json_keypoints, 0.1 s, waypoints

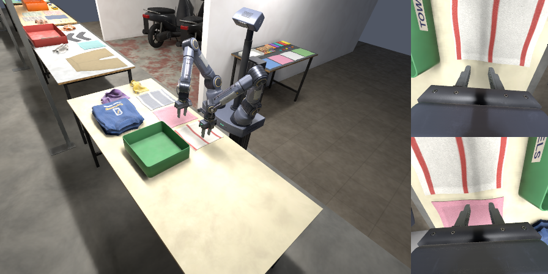R 417 -123 105, 5 -4 -100, 100 0 5, 43. L 413 144 102, 6 -5 -100, -100 1 -6, 41. Base. Camera 1209 974 1045, -53 -55 -64, -76 64 8
{"right": {"points": [410.9, -117.5, 224.5, 386.2, -122.6, 103.1, 448.7, -122.9, 106.5]}, "left": {"points": [406.6, 149.7, 221.2, 382.9, 143.9, 99.9, 443.8, 143.5, 103.3]}, "base": [0.0, 0.0, 0.000]}

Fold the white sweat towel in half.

{"right": {"points": [379.6, -91.1, 194.4, 355.6, -96.8, 72.9, 418.1, -97.1, 76.7]}, "left": {"points": [378.0, 141.4, 196.1, 353.8, 134.4, 74.5, 417.7, 134.1, 78.6]}, "base": [-0.1, 0.0, 0.000]}
